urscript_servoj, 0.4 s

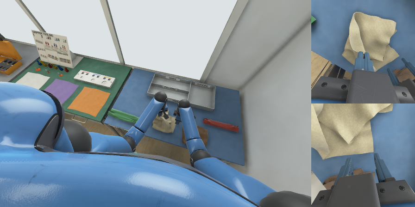R joints -23 15 74 0 -89 -66, 491 -41 46, 0 0 -100, 100 -3 0, 51. L joints -16 7 95 0 -102 47, 466 102 103, 0 0 -100, 50 -86 0, 3. Torso joints 808. Base. Camera 95 20 897, 49 15 -86, 29 -96 0
servoj([-0.4010, 0.2619, 1.2948, 0.0017, -1.5591, -1.1439]) # right
rq_move(116) # right
servoj([-0.2871, 0.1276, 1.6529, -0.0005, -1.7758, 0.8153]) # left
rq_move(248) # left
set_torso([0.808])
set_base([0.000, 0.000, 0.0000])

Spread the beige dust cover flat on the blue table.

servoj([-0.4384, 0.2665, 1.2445, 0.0006, -1.5070, -1.1271]) # right
servoj([-0.2778, 0.1256, 1.6535, -0.0005, -1.7749, 0.8072]) # left
rq_move(253) # left
set_base([0.000, 0.000, 0.0001])
